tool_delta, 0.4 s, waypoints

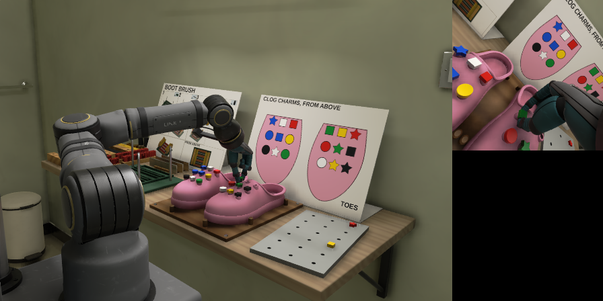R 46 331 1040, 0 100 0, 68 0 73, 4, tips 9 27 104, 14 50 105, 5 38 53. Base. Camera 420, 1 24 97, 100 -3 0

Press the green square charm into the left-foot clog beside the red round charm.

R462498468500500499509t502494500i500506500m500500503 B500500500
